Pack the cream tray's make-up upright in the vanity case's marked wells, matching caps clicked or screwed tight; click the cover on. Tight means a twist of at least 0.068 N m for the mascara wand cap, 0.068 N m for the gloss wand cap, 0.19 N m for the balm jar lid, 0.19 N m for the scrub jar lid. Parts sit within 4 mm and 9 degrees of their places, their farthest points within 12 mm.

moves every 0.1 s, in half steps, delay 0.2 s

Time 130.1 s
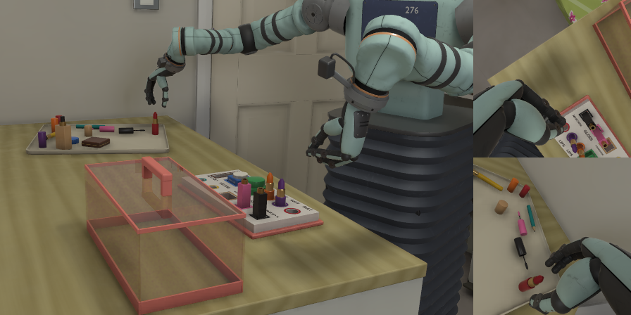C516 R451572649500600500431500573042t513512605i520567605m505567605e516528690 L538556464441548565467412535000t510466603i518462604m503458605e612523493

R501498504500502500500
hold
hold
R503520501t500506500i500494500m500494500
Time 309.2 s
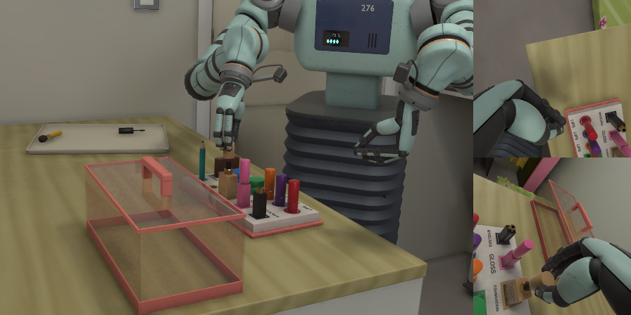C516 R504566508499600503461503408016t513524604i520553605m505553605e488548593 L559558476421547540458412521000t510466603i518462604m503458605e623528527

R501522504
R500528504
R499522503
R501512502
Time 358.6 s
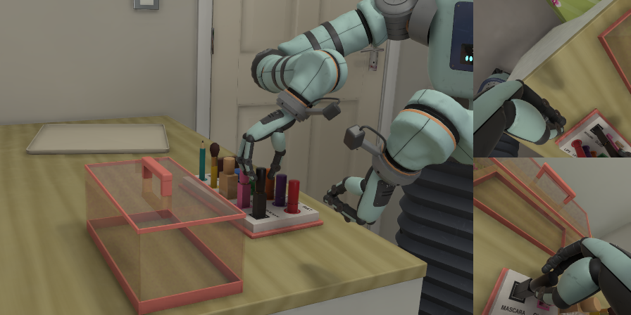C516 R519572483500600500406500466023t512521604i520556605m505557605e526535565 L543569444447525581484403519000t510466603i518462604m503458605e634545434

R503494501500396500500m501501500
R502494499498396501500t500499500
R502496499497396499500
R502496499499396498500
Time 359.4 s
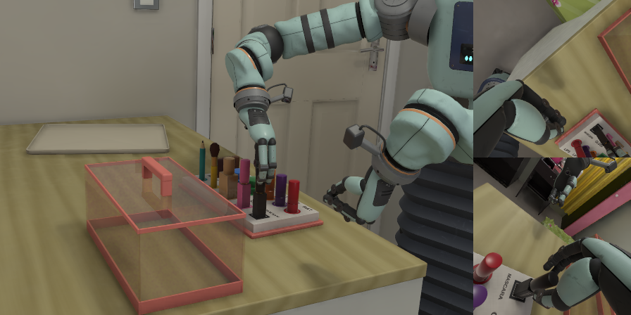C516 R519572483500600501535501406027t513519604i520559605m506559605e523524575 L543569445447525581484403519000t510466603i518462604m503458605e634545434

R504494499498440501500
R504496500500478500500
Li500498500
hold
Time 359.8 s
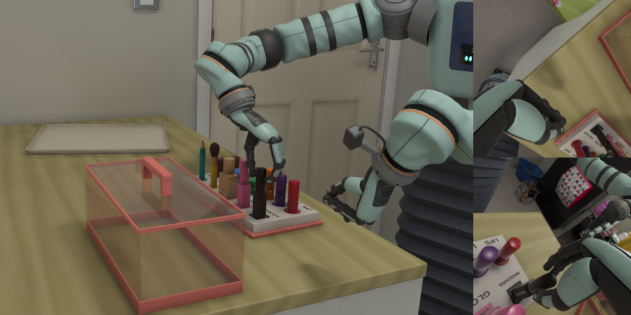C516 R519572483500600499574500433028t513519604i520559605m506559605e522525566 L542569444447525581484403519000t510466603i518462604m503458605e634545434

hold
hold
R502498499500504500500t500505500i500495500m500495500
R502498499500506500500
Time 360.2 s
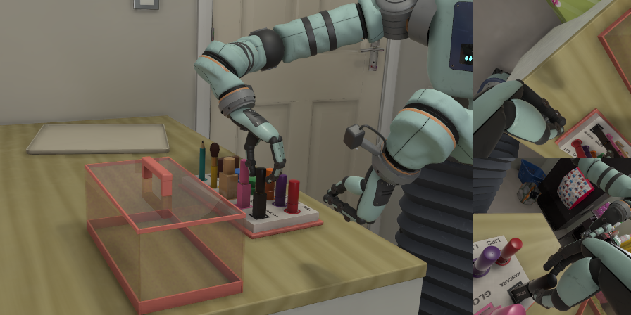C516 R519572483500600500574500433028t513519604i520559605m506559605e522525566 L543569445447525581484403519000t510467603i518462604m503458605e634545434

R503496501500506500500i500495500m500495500
R503496501500512500500t500504500i500495500m500495500
R503496501501548502500i500495500m500495500
R503496501501584502500t500503500i500495500m500495500
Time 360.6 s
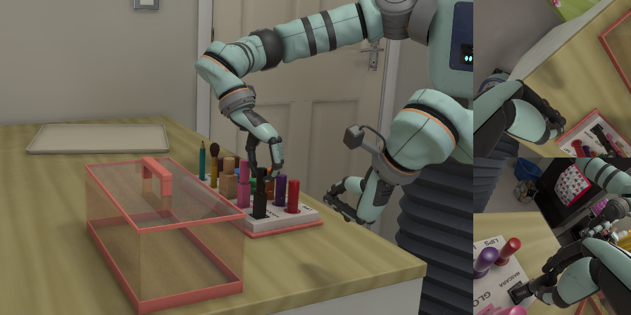C516 R519572483500600500570500428017t513524604i520553605m506553605e522525567 L543569445447525581484403519000t510467603i518462604m503458605e634545434

R503498501500600500500t500499500i500494500m500495500e506492554
R503498501500604500500t501504499i500499499m500498499
R503498501498604501500t502511497i499497498m499497498
R502498499498602501500t502517495i499496498m499495497
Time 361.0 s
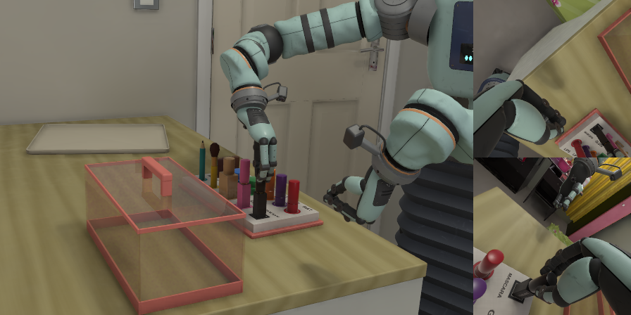C516 R519572483500600501505501400013t512523605i520549606m506550606e523522578 L543568445447525581484403519000t510467603i518462604m503458605e634545435

R502498499498604501500
R502496499500606500500i498493498m500493497
R502496499500604500500
R502496499501604502500
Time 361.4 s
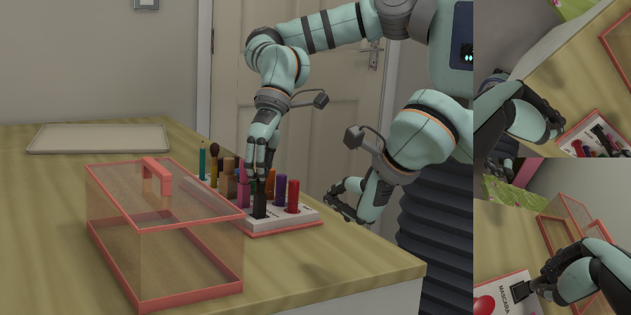C516 R519572483501600500433501426011t512527604i520550605m505550605e524526575 L543569444447525581484403519000t510467603i518462604m503458605e634545435

R503496501503606501500
R504496500503598503500
R504496499503558503500
R504496499503518503500
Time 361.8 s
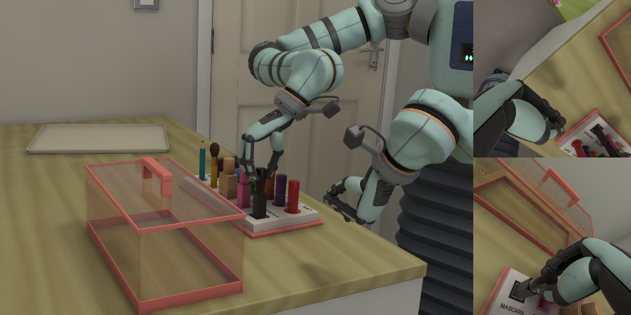C516 R519572483501600499400501494011t512527604i520550605m506550605e526532558 L543569444447525581484403519000t510467603i518462604m503458605e634545435

hold
R501496504500500500500
hold
hold
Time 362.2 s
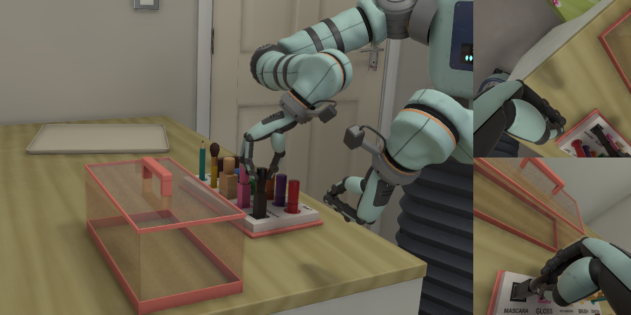C516 R519572483500600500400500503011t512527604i520550605m506550605e526533556 L543568445447525581484403519000t510467603i518462604m503458605e634545435

R504498499502502499500t501510497i499494498m499494498
R504498500502504499500t500503499i500498499m500498499
R503496501500502500500t500499500i500501500m500501500
R503496501500496500500t500499500i500502500
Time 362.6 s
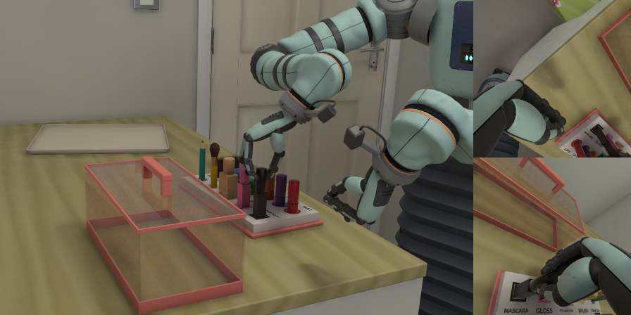C516 R519572483500600500400500504011t512526604i520550605m505551605e526532555 L543569444447525581484403519000t510466603i518461604m503458605e634545435

R503496501500492500500t500499500i500502500m500502500
R503496501500482500500t500498500i500502500m500503500
R503498501500448500500t500494500i500507500m500507500
R503498501500414500500i500507500m500507500
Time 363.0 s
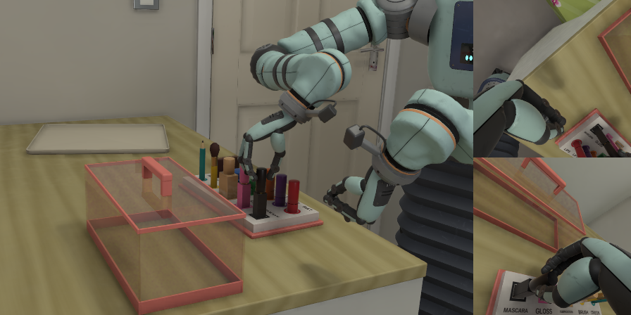C516 R519572483500600500400500497016t512524604i520552605m506553606e526533557 L543569444447525581484403519000t510466603i518461604m503458605e634545435

R503496501498400501500t501497500
R503496501498396501500m500502500
R503496501500396500500
R502496499499396498500
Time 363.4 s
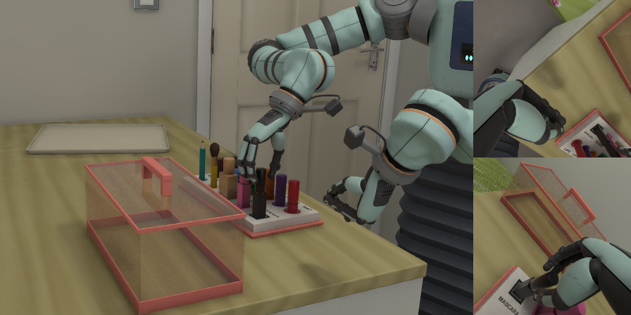C516 R519572483500600501426500432027t513520604i520559605m506560606e524529573 L543568445447525581484403519000t510466603i518461604m503458605e634545435

R502494499499396498500
R500494500497396499500 Lt502497500i500499500
R500496500497396499500t500499500
R502494499499396498500
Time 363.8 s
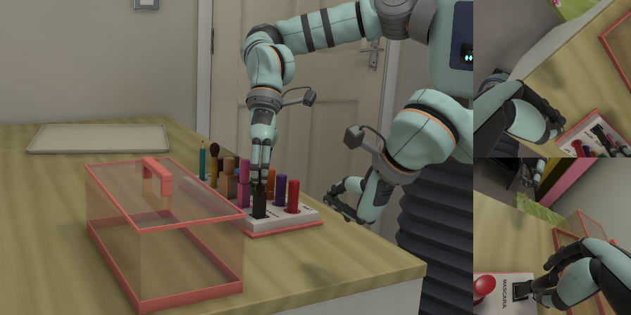C516 R519572483499600501496501400027t513520604i520559605m506560606e523522579 L543569444447525581484403519000t510466603i518461604m503458605e634545435

R504494499499396498500
R504494499497404499500
R504494499498440501500
R504496499500478500500
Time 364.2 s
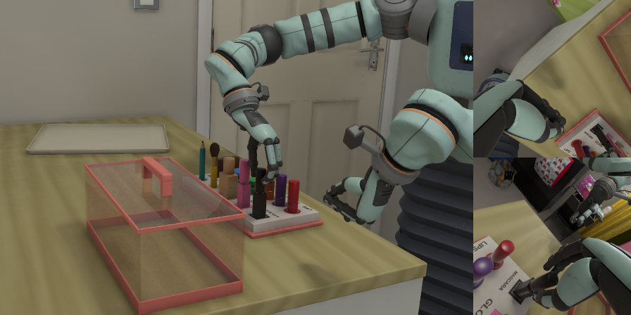C516 R519572483500600500567500426028t513519604i520559605m506560606e522523568 L542569444447525581484403519000t510466604i518462604m503458605e634545435

R504496500
Lt501498499
hold
hold
